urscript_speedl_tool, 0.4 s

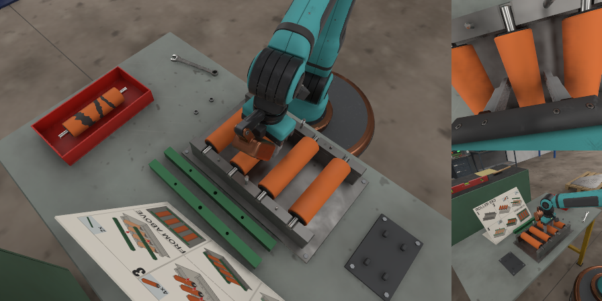R 81 598 368, 0 100 0, 72 0 -69, 60. Camera 650, -2 86 50, 100 2 0

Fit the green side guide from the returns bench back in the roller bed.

speedl(in_tool([-0.024, -0.002, -0.151, 0.00, 0.00, 0.26]), a=5)
rq_move(115)
